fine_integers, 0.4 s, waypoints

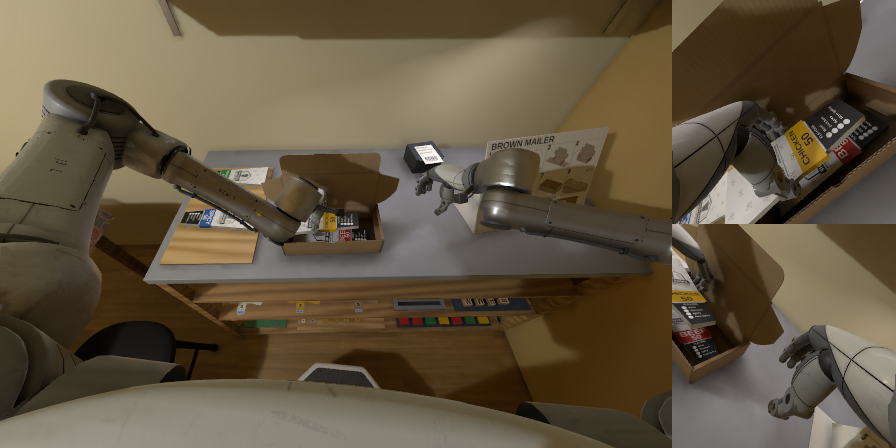R 600 -214 1005, 7 4 -100, 89 46 8, 60, tips 12 13 134, 25 89 135, 6 89 136, -12 89 131. L 567 98 927, -1 0 -100, -100 -1 1, 72, tips 11 -6 134, 25 -93 135, 7 -95 135, -11 -96 131. Base. Head 5 53. Camera 131 6 1491, 60 5 -80, 9 -100 0
59983,-21373,100495,16105,26443,1121,6008,1235,1272,13428,2510,8903,13539,636,8897,13560,-1174,8947,13143,56737,9750,92743,22285,-22115,-130,7164,1131,-620,13404,2485,-9330,13527,687,-9477,13519,-1105,-9582,13138,0,0,0,891,9206

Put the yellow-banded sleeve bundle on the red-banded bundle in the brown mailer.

59958,-21421,100471,16104,26447,1115,6006,1216,1284,13427,2506,8893,13540,640,8901,13556,-1170,8962,13145,57756,4986,89015,22268,-22132,-63,5717,1202,-2838,13293,2388,-8095,13465,667,-8839,13431,-1066,-9291,13141,-6,-9,-1,914,9198
